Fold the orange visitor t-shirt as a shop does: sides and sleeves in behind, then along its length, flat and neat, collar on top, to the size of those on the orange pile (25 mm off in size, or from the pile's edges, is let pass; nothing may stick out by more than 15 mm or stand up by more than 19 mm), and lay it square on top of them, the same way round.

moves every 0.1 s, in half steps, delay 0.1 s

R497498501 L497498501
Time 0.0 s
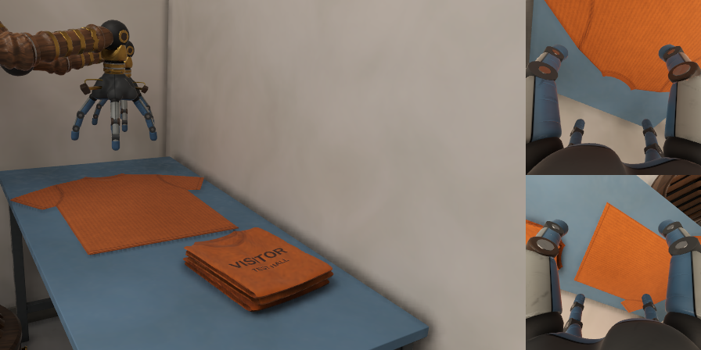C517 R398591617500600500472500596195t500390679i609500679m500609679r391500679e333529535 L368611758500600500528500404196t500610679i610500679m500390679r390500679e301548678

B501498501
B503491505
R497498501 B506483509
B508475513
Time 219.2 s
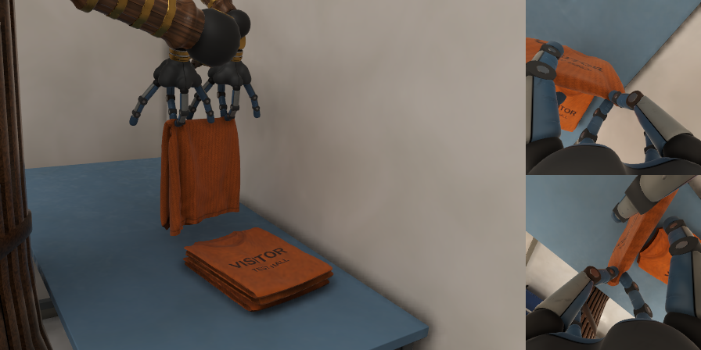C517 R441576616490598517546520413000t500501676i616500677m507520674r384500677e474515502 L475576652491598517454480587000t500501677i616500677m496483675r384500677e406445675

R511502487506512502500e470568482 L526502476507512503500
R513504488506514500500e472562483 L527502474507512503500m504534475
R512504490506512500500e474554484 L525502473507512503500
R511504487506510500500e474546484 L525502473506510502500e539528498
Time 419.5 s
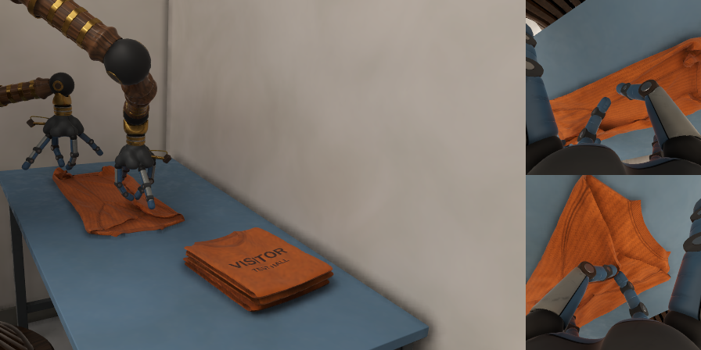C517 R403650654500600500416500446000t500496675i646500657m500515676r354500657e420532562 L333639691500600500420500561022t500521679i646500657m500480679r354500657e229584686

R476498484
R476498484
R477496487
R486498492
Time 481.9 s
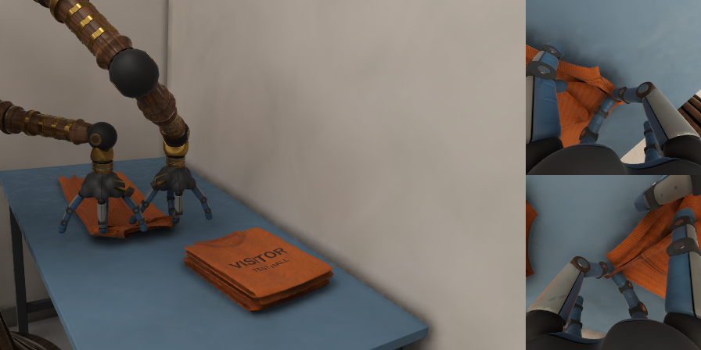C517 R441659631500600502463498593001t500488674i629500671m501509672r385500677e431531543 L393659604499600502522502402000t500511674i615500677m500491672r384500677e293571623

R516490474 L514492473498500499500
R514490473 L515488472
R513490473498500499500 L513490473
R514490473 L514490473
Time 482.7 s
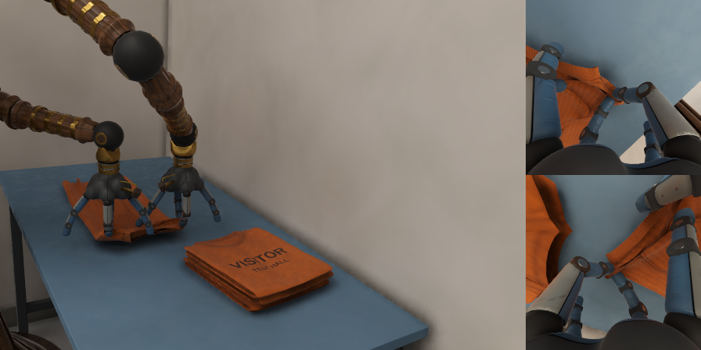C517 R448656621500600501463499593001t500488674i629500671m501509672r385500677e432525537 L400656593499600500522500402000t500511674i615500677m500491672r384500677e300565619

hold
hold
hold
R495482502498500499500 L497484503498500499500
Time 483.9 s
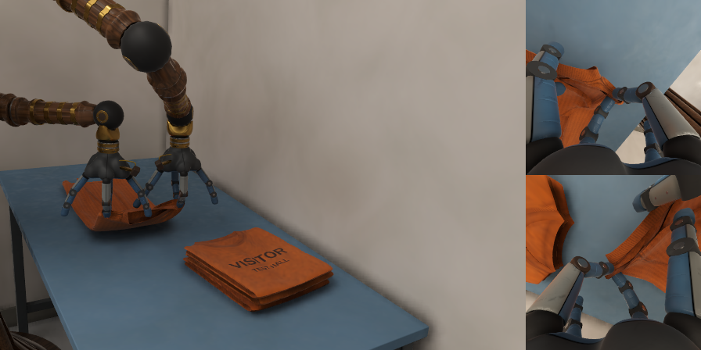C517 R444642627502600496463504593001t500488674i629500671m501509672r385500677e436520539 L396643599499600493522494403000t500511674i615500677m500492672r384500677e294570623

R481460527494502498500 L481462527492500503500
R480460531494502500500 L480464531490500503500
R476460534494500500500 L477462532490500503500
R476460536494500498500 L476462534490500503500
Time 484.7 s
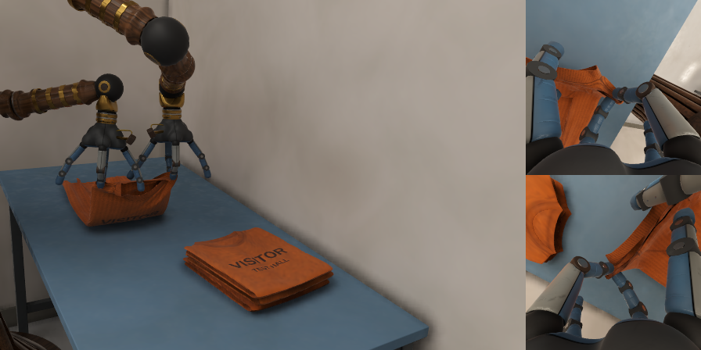C517 R436625641505599488465513593001t500488674i629500671m501508672r385500677e444517553 L388626613496598479521481404000t500511674i615500677m500492672r384500677e288575630

R476462536498500499500 L476466534495500502500
R483474523498500499500 L483476521
R489486511 L491486512
R493490506 L493490506
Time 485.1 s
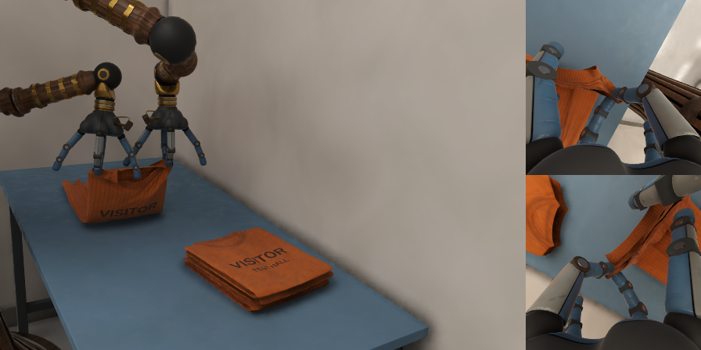C517 R431617648505599486466515593001t500488674i629500671m501508672r385500677e447517560 L384619620495597476521477405000t500511674i615500677m500492672r384500677e286576632

R493490506 L493492506
R493490508 L493492508499500502500
R491490507498500499500 L493492508
R491490507 L495490507
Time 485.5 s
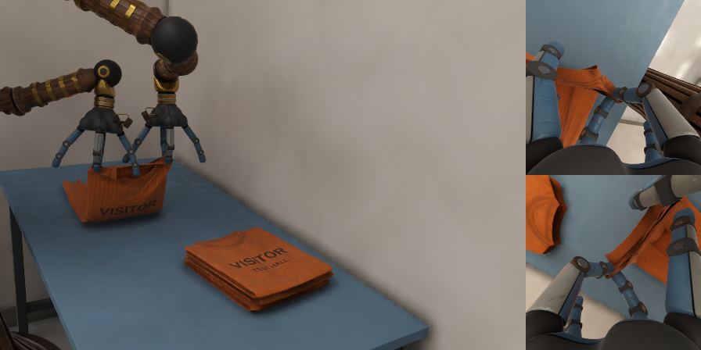C517 R430615650505599486466515593001t500488674i629500671m501508672r385500677e447517563 L383617622494597475522477405000t500511674i615500677m500492672r384500677e286576633

R493490508 L497486507e508498524
R493490508 L495486507e506500547
R493490508 L491494507e501502554
R490488509 L488492508497502501500e499502553
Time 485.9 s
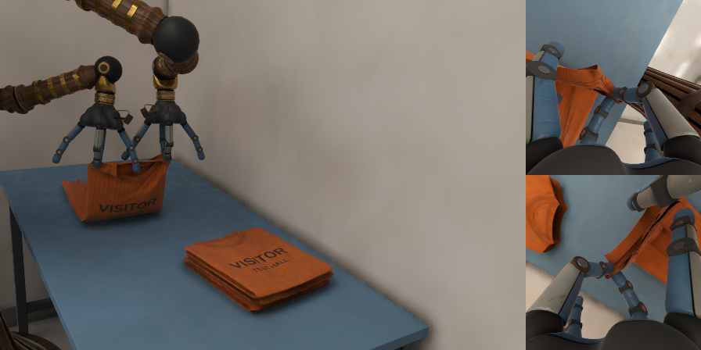C517 R429614652505599485466516593001t500488674i629500671m501508672r385500677e448517565 L382615623494597476521478405000t500511674i615500677m500492672r384500677e286576641

R489486511 L487488512e502498552
R489484513498502499500 L489486513e502496552
R488484515 L489486513497500501500e502496550
R488484515 L489484513e504494546
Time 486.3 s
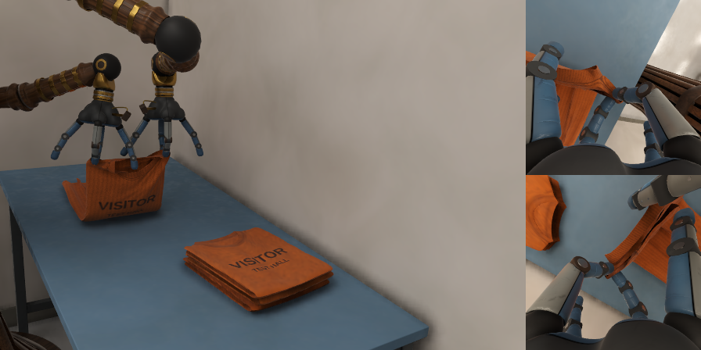C517 R428611654506599485466516593001t500488674i629500671m501508672r385500677e449516567 L380613626493597475521477405000t500511674i615500677m500492672r384500677e285576650

R488482515 L488484515497500501500e502494546
R485480518 L487480518496500500500e501492554
R481476523 L483478523e501488560
R480474529498500499500 L481476527e500486562
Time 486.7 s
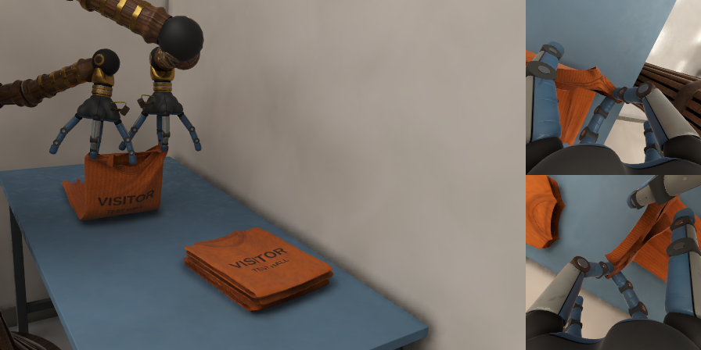C517 R425608658505599485467516593001t500488674i629500671m501508672r385500677e450516571 L378609629493596474521476405000t500511674i615500677m500492672r384500677e285576660

R477472532 L479472533497500501500e500484566
R474470539 L475470538e499482570
R472470541 L474472539e494480566
R472474539 L474474539e494480562
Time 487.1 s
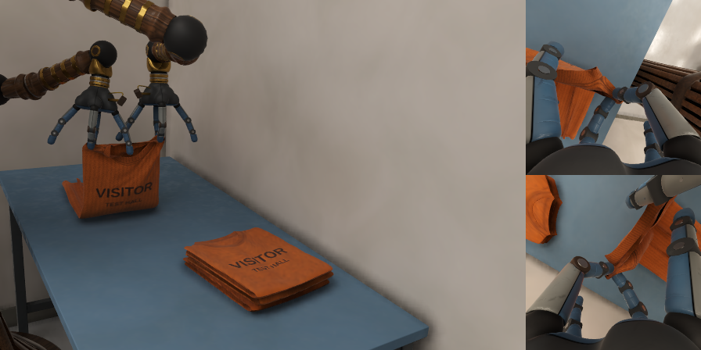C517 R420601667506599484467517593001t500488674i629500671m501508672r385500677e451516583 L373603638493596473521475406000t500511674i615500677m500492672r384500677e282572678

R473476537 L473476537e491482557
R472476539 L475478538e490482554
R472478541 L475478538e490482550
R474480539 L474480539499500504500e489482547
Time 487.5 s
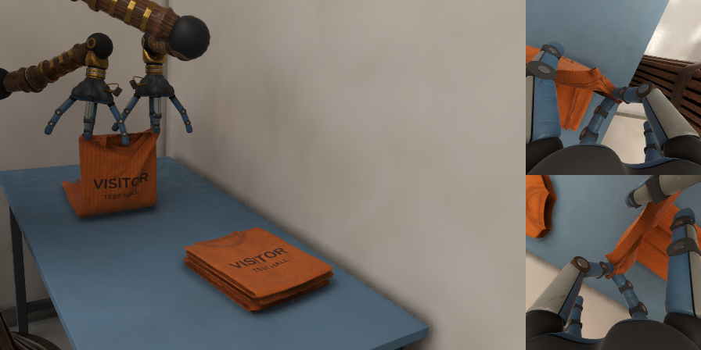C517 R415596675506598484467517593001t500488674i629500671m501508672r385500677e452516591 L369599645494596473521474406000t500511674i615500677m500492672r384500677e279570687

R474480539 L474482539e486482544
R472482539 L474484539e484482543
R472486539 L473486537e480482546
R476486536 L476488536e482480547
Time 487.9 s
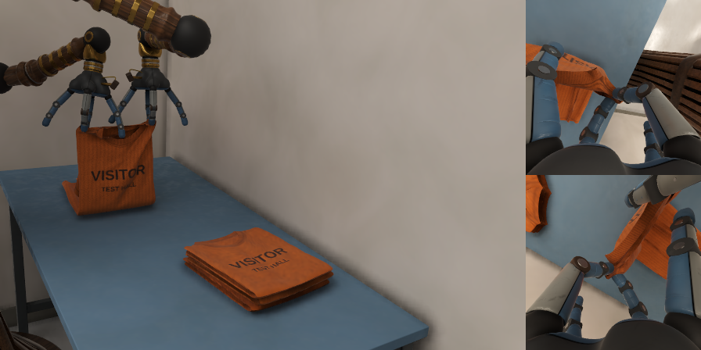C517 R410592684506598484467517593001t500488674i629500671m501508672r385500677e451516602 L363595654492596472521474406000t500511674i615500677m500492672r384500677e274567696

R483492521 L485492522e491486529
L493496506e500494511
hold
hold
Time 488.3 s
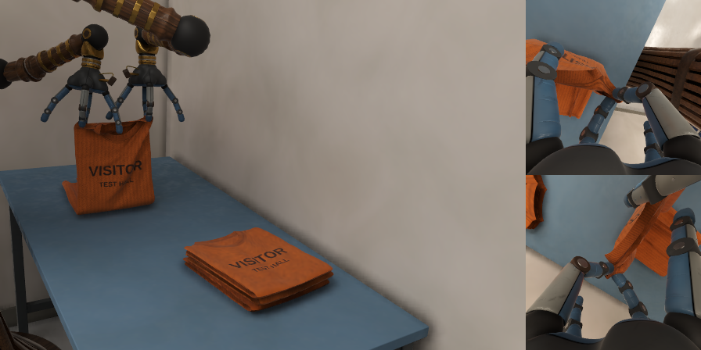C517 R406591689506598483467518593001t500488674i629500671m501508672r385500677e450516608 L360594660492596472521474406000t500511674i615500677m500492672r384500677e271565702

hold
hold
R495496502 L495498502
L495498502
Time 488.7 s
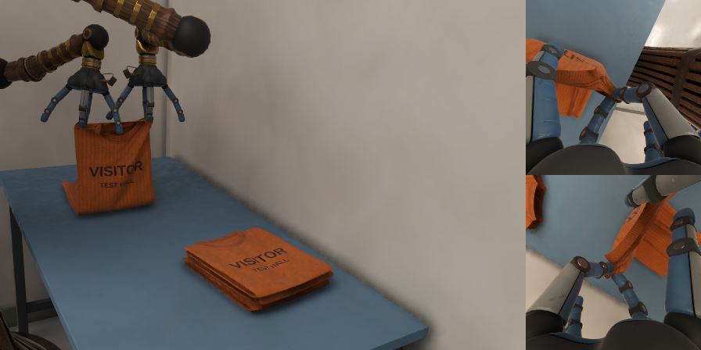C517 R407591689506599484467517593001t500488674i629500671m501508672r385500677e450516608 L360594659492596472521474406000t500511674i615500677m500492672r384500677e271565702

R496498499
hold
hold
hold
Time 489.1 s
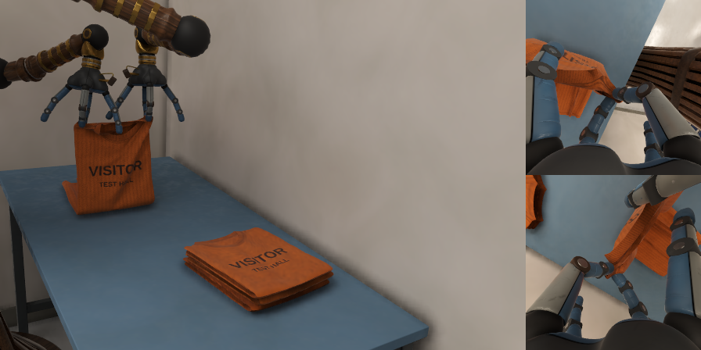C517 R406591689506599484467517593001t500488674i629500671m501508672r385500677e450516608 L360594660492596472521474406000t500511674i615500677m500492672r384500677e271565702

hold
hold
hold
L496500499501500498500
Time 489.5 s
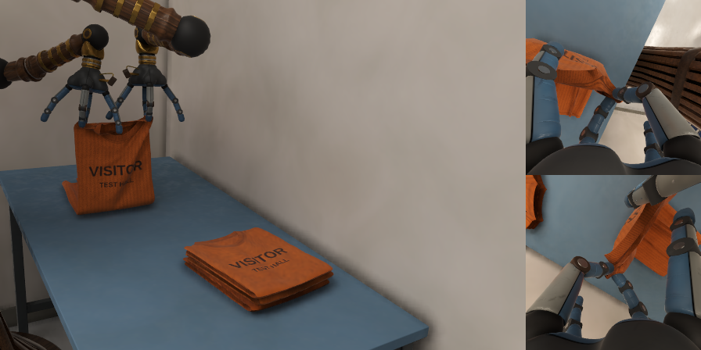C517 R406591689506599484467517593001t500488674i629500671m501508672r385500677e450516608 L360594660492596472521474406000t500511674i615500677m500492672r384500677e271565702

hold
hold
hold
hold
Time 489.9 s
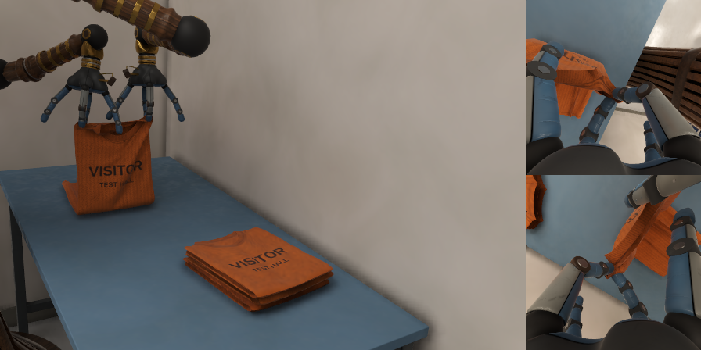C517 R406591689506599484467517593001t500488674i629500671m501508672r385500677e450516608 L360594660493596472521474406000t500511674i615500677m500492672r384500677e271565702

hold
hold
hold
hold
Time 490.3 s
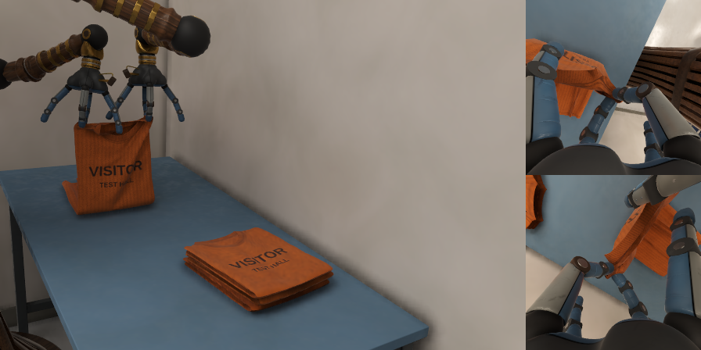C517 R406591689506599484467517593001t500488674i629500671m501508672r385500677e450516608 L360594660492596472521474406000t500511674i615500677m500492672r384500677e271565702

hold
hold
hold
hold
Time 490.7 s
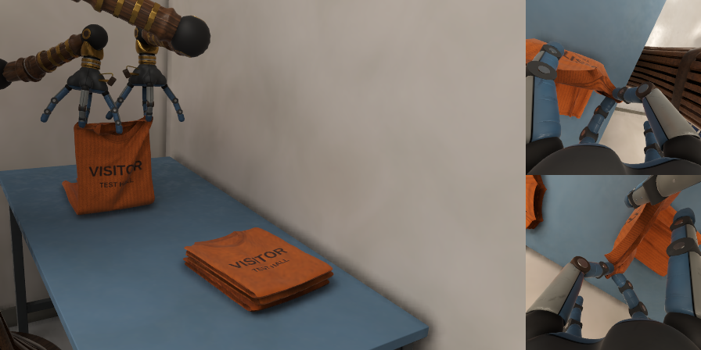C517 R406591689506599484467517593001t500488674i629500671m501508672r385500677e450516608 L360594660492596472521474406000t500511674i615500677m500492672r384500677e271565702

hold
hold
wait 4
R495498502 L496500500
R488504515 L489504513e490490522
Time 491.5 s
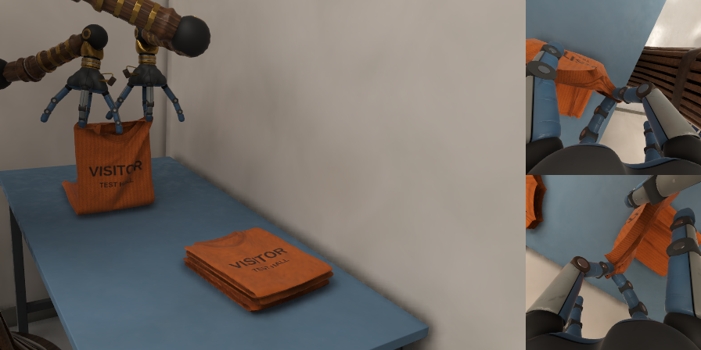C517 R406591689506599484467517593001t500488674i629500671m501508672r385500677e450516609 L360594660492596472521474406000t500511674i615500677m500492672r384500677e271565702

R479512528 L479510526e477482538
R473516537 L476514536501500498500e471478542
R473518537 L476516536e469476542
R475518533 L476518534503500499500e471474542
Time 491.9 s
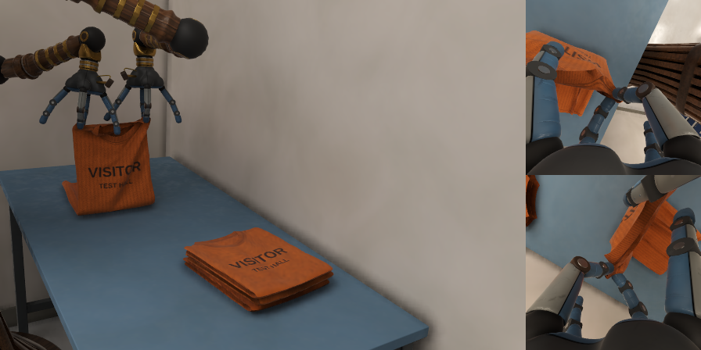C517 R402594696506598483467518593001t500488674i629500671m501508672r385500677e448518615 L356597666493596473521475406000t500511674i615500677m500492672r384500677e266562708

R477518532503500499500 L478518530e471474542
R477520532 L478518530503500499500e471472542
R477522532 L477520532e468470544
R475522533502500501500 L476522534501500498500e469468542
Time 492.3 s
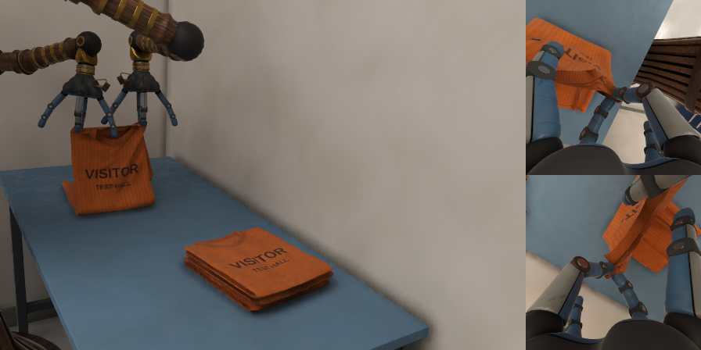C517 R397600705506599484467517593001t500488674i629500671m501508672r385500677e444521625 L351602674494597475521477405000t500511674i615500677m500492672r384500677e257555719

R474524535 L476524534501498498500e469468537
R476526534 L475524531503498499500e469480525
R476526534504500500500 L475526531503500499500
R475528531 L477528532503500497500
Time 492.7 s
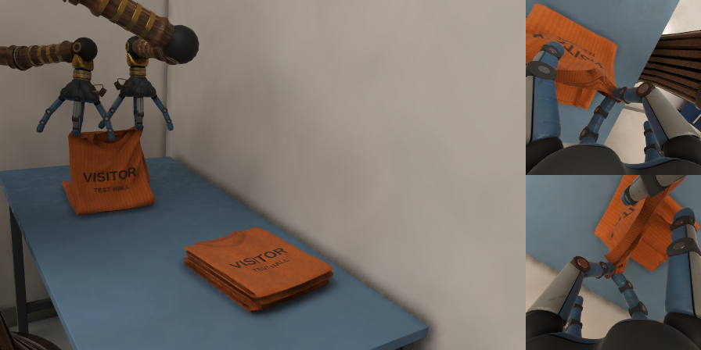C517 R393605712506599484467517593001t500488674i629500671m501508672r385500677e440524631 L347607681495597476521478405000t500511674i615500677m500492672r384500677e251551724

R475530531 L477530532
R476532534504500501500 L475532531503500497500
R476536534e475512531 L475534533503500497500
R477538532 L477536532503498497500
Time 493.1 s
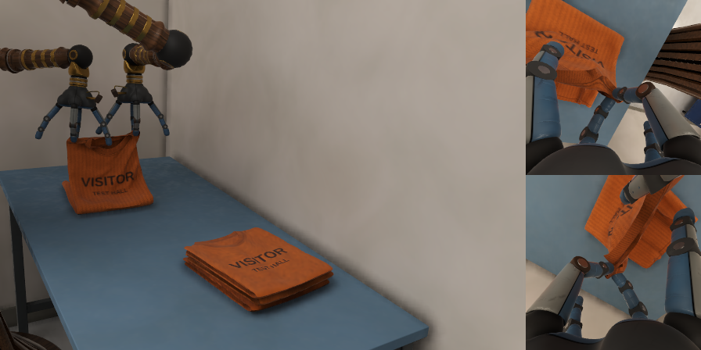C517 R387614720505599486467515593001t500488674i629500671m501508672r385500677e433528640 L342616689498598478521479404000t500511674i615500677m500492673r384500677e241552724

R477538532504498500500 L477538532503498497500
R475538531 L477538532503500497500e471498502
R478538530506500502500 L478538530505500498500
R479538528 L479536528
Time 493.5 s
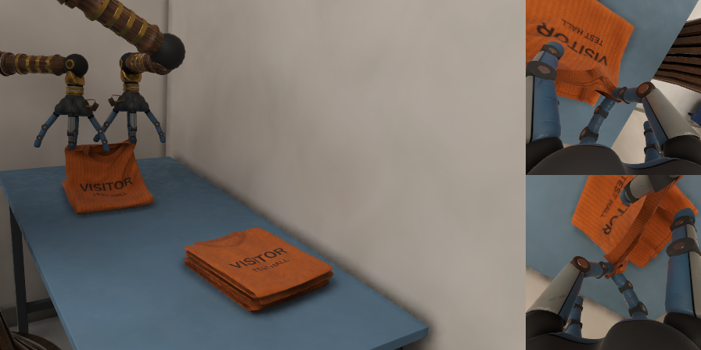C517 R383622727504599487466513593001t500488674i629500671m501508672r385500677e429531645 L338624696500598480521481404000t500511674i615500677m500492673r384500677e236553723

R479538528504498500500 L479536528503498497500e474516484
R479538526504498500500 L480536529e475516482
R481536527 L479536526503500497500
R483536528506498500500 L481536527505500498500t500482487
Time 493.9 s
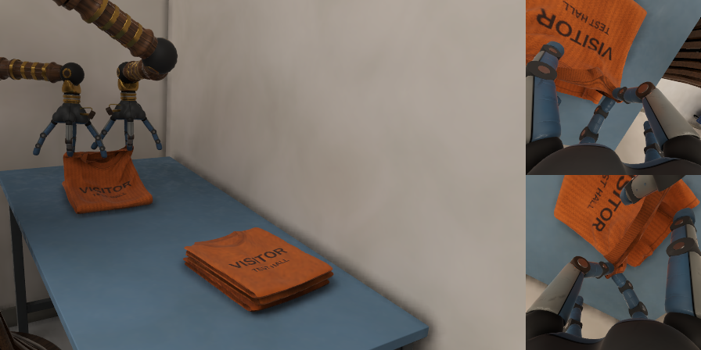C517 R378632735504599489465511593001t500488674i629500671m501508672r385500677e420535651 L333633704502598483521483404000t500511674i615500677m500491673r384500677e228555720

R481540527 L481538527
R480540524506498502500e469510525 L482538525503500497500
R483538523 L482536525505500498500
R485536522504500501500 L483534523
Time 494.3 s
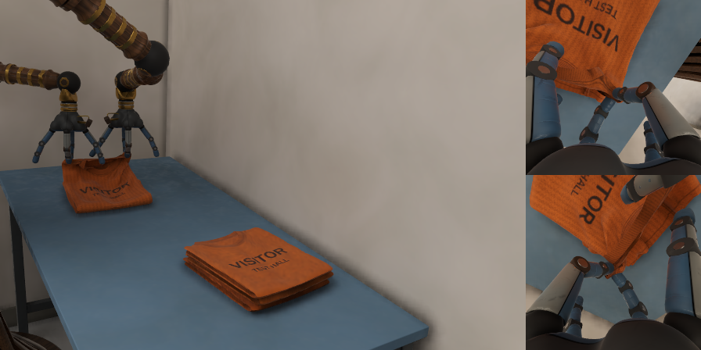C517 R375641740503600492464508593001t500488674i629500671m501508672r385500677e415537655 L330641709503599485521485403000t500511674i615500677m500492673r384500677e225556719

R484534520506500502500 L485532522503500499500
R487530518 L487530518
R490526515504500500500 L487528517e496498500
R489524513 L491524514e499498502
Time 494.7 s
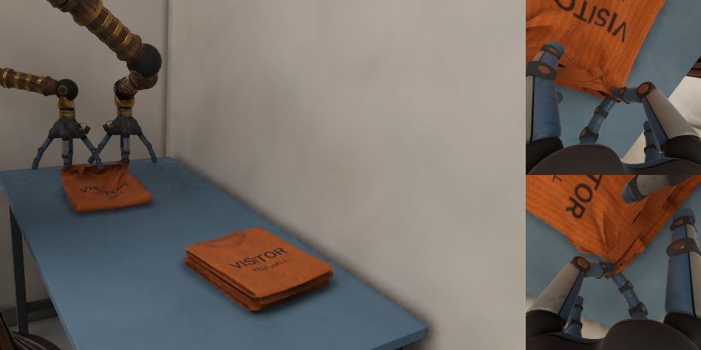C517 R372648745502600494464506593001t500488674i629500671m501508672r385500677e409540659 L327649714503599486521486403000t500511674i615500677m500492673r384500677e222557718

R491522512504500500500 L491522514
R492518510 L492520510
R493516506 L493516508
R495508502 L497508503
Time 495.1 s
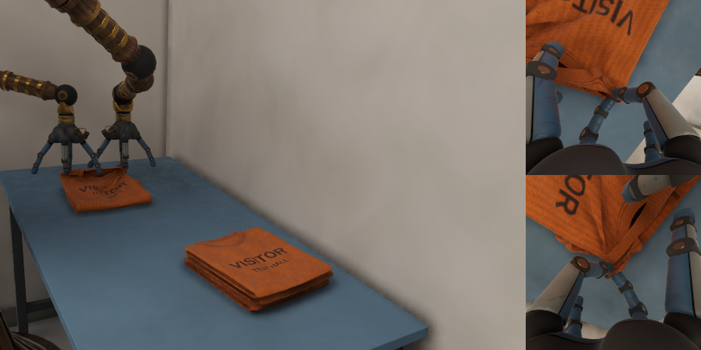C517 R370654748502600496464505593001t500488674i629500671m501508672r385500677e404542661 L325654717503599486521486403000t500511674i615500677m500492673r384500677e222557717

R500500500502500501500
L498498499
R499498497
hold
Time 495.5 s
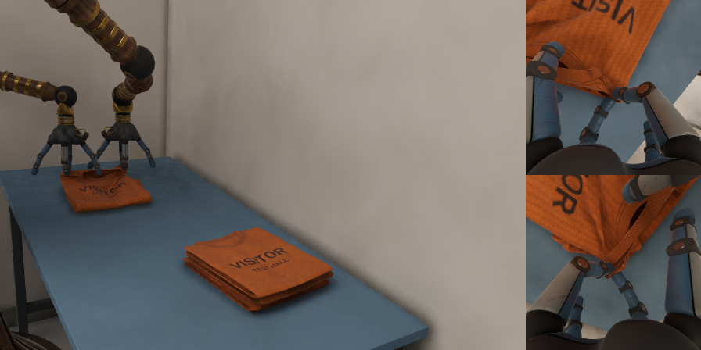C517 R370654749502600496464504593001t500488674i629500671m501508672r385500677e403542662 L324655718503599486521486403000t500511674i615500677m500492673r384500677e222557717

hold
R501498496 L501498496
L504498495
hold
R501498498
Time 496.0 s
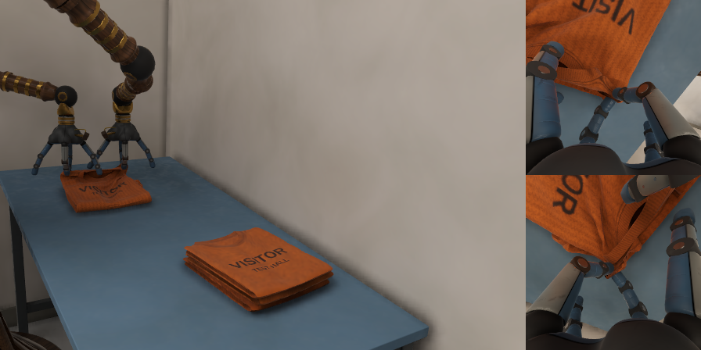C517 R370654749502600496464504593001t500488674i629500671m500508672r385500677e403542661 L325655718503599486521486403000t500511674i615500677m500492673r384500677e222558717

hold
hold
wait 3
R505474487 L504476489
R510450478498500499500e533480493 L508452479e502490511
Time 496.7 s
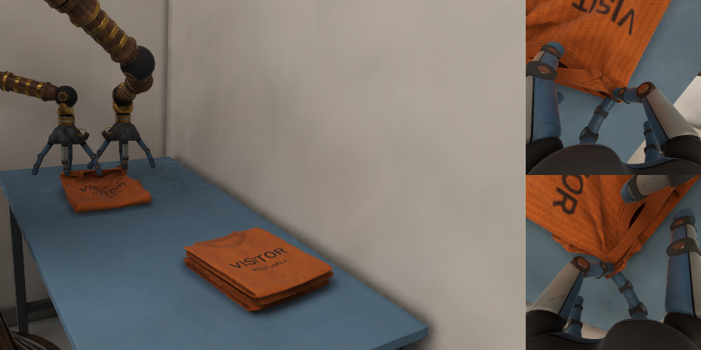C517 R370654748502600496464504593001t500488674i629500671m500508672r385500677e403542661 L325654717503599486521486403000t500511674i615500677m500492673r384500677e222558717

R514442475496500499500 L511444476499500502500e507488515
R514444473496500500500 L514448475497500501500e512490513
R517444472496502500500 L515448472497500501500e515492510
R516444470494502498500 L516448470497500503500e518494509
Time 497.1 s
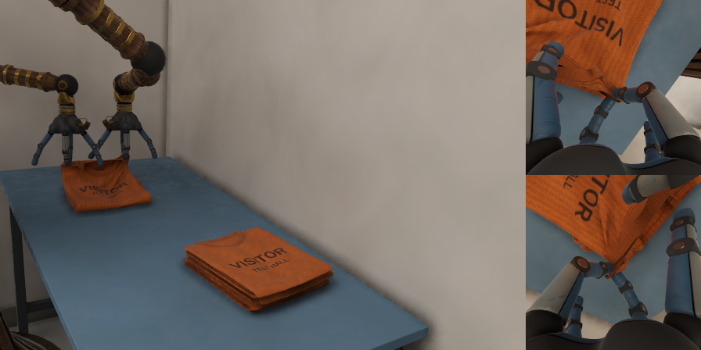C517 R374640743502600494464506593001t500488674i629500671m500508672r385500677e414537656 L328641712503599485521485403000t500511674i615500677m500492673r384500677e223555720

R517446468494500498500 L516450470e522496510
R517446466494500500500 L517450468497500501500e522494510
R520446465 L519448467497500503500
R522446465496502499500 L519448467497500503500
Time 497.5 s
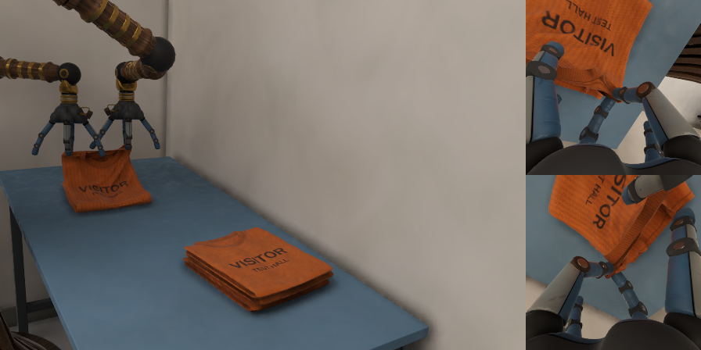C517 R377629737503600492465509593001t500488674i629500671m500508672r385500677e420534653 L331631706502599484522484404000t500511674i615500677m500492673r384500677e225554721

R521448461494502498500 L521450463497502503500
R522446459 L521448461495502502500
R525444458494500498500 L525446458495500502500e543492512
R528444455 L528446455496500505500
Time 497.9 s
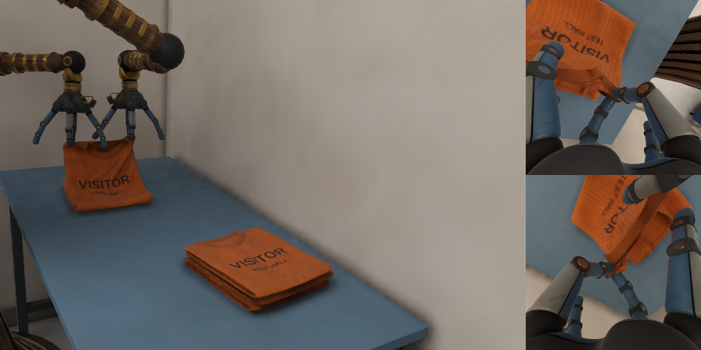C517 R382618728504599490466511593001t500488674i629500671m501508672r385500677e428530646 L336619698500598481521481404000t500511674i615500677m500492673r384500677e232554722

R529446451494502500500e534474472 L528448455496502505500
R530448449e533472470 L527452452494502504500
R527454451 L527456452
R527458451496500499500 L527460451497500503500e551492502
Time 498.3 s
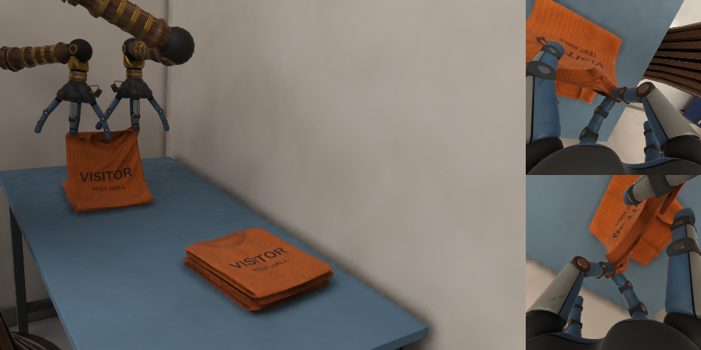C517 R389606718505599487466513593001t500488674i629500671m501508672r385500677e436525638 L343608688496597478521479405000t500511674i615500677m500492672r384500677e243552724

R527462451 L527466452495500502500e554472521
R527466452496500500500 L526470454495500502500e551466524
R529470453 L526472454e548480508
R527470452496500499500 L527472452496500500500e546492496
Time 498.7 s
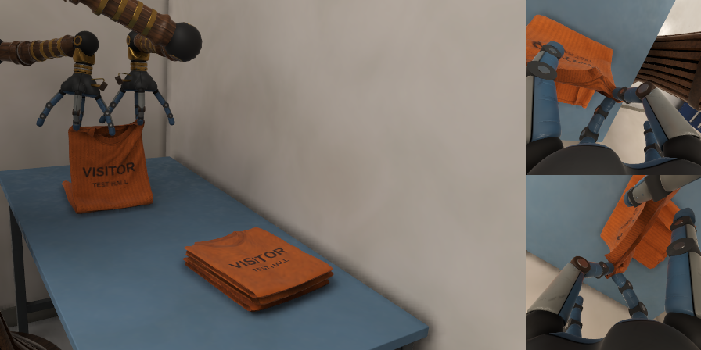C517 R396598707505599486466515593001t500488674i629500671m500508672r385500677e443521628 L350600677494597475522477405000t500511674i615500677m500492672r384500677e255548727

R526472450 L525474452496502500500
R527474451 L525476452497502501500
R527480451 L525480452497500501500
R527486451 L525486452
